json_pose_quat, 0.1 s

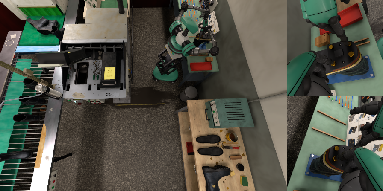R 324 -38 1107, -14 -18 -97, 61 76 -23, 72, tips 15 -13 123, 18 106 124, 7 44 74, -10 40 66, -22 39 59. L 419 85 1108, 0 23 -97, -1 97 23, 73, tips 15 12 123, 18 -108 123, 6 -43 74, -10 -40 66, -21 -39 59. Base. Camera -930 -908 2448, 11 25 -96, 93 -38 1
{"right": {"position": [0.324, -0.038, 1.107], "rotation": [0.039, -0.332, -0.936, 0.107], "gripper": 0.072, "thumb": [0.015, -0.013, 0.123], "index": [0.018, 0.106, 0.124], "middle": [0.007, 0.044, 0.074], "ring": [-0.010, 0.040, 0.066], "little": [-0.022, 0.039, 0.059]}, "left": {"position": [0.419, 0.085, 1.108], "rotation": [0.001, -0.005, 0.993, 0.118], "gripper": 0.073, "thumb": [0.015, 0.012, 0.123], "index": [0.018, -0.108, 0.123], "middle": [0.006, -0.043, 0.074], "ring": [-0.010, -0.040, 0.066], "little": [-0.021, -0.039, 0.059]}, "base": [0.000, 0.000, 0.000]}

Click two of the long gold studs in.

{"right": {"position": [0.342, -0.049, 1.120], "rotation": [0.042, -0.331, -0.936, 0.114], "index": [0.016, 0.108, 0.122], "middle": [0.007, 0.044, 0.075], "ring": [-0.010, 0.041, 0.065], "little": [-0.021, 0.039, 0.059]}, "left": {"position": [0.397, 0.088, 1.121], "rotation": [0.002, -0.005, 0.993, 0.121], "gripper": 0.072, "index": [0.016, -0.108, 0.123], "little": [-0.021, -0.040, 0.059]}}
